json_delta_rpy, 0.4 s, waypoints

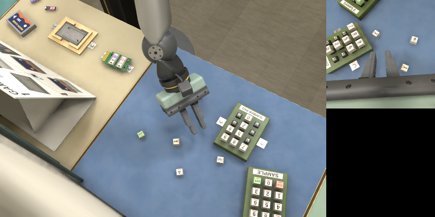R 519 -426 76, 58 -28 -76, -44 -90 -1, 17. Base. Camera 673 -671 822, -31 29 -90, 83 54 -11

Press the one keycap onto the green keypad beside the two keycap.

{"arm": {"position": {"x": -45.5, "y": -19.5, "z": -14.0}, "rotation": {"roll": -0.4, "pitch": 0.1, "yaw": -24.0}}, "base": {"forward": -0.1, "left": 0.0, "turn_left": 0.0}}
